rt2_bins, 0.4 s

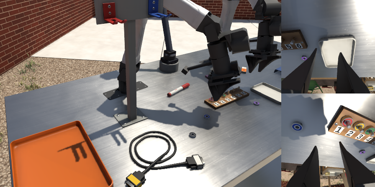R 377 -106 865, 32 21 -92, -55 84 0, 42. L 353 178 884, 25 -11 -96, 41 91 0, 42. Camera 765 -709 1276, -70 49 -52, 57 82 0

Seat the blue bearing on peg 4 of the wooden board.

0 139 87 109 129 125 93 113 128 128 128 128 128 128 112
